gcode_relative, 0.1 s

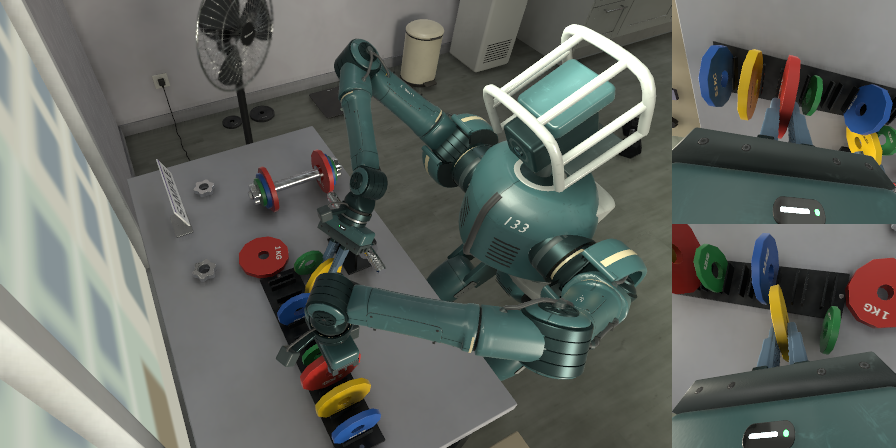R 455 -92 931, 54 23 -81, 39 -92 0, 12. L 544 114 964, 0 0 -100, 2 -100 0, 13. Base. Camera 686 426 1732, -28 -59 -75, -90 43 1

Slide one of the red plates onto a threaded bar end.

T1 G91 G1 X1.4 Y0.1 Z4.6 A-0.2 B1.7 C-0.6 S0.0
T2 G91 G1 X0.0 Y0.0 Z0.0 A0.0 B0.0 C0.0 S0.0
